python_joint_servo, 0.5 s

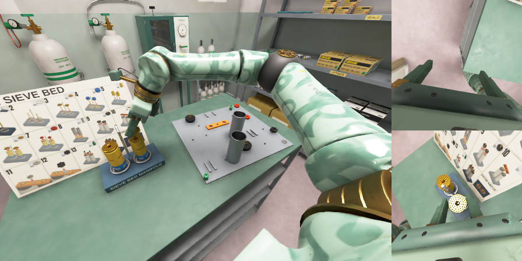R joints 112 38 -96 97 -95 68 -26, 563 -75 177, 22 50 -84, 91 -42 -1, 42. L joints 156 74 -127 110 154 -127 78, 409 407 232, 0 0 -100, 0 -100 0, 110. Torso joints 274. Base. Head -34 40. Camera 163 -48 458, 63 -43 -65, -56 -83 0
right.servo_j([1.956, 0.658, -1.667, 1.694, -1.655, 1.187, -0.451])
right.gripper.move(0.042)
left.servo_j([2.725, 1.290, -2.217, 1.913, 2.691, -2.222, 1.364])
left.gripper.move(0.110)
torso.move(0.274)
base.move(0.000, 0.000, 0.000)
head.move(-0.598, 0.701)

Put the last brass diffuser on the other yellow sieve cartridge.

right.servo_j([1.925, 0.661, -1.677, 1.702, -1.674, 1.156, -0.441])
right.gripper.move(0.032)
head.move(-0.596, 0.701)
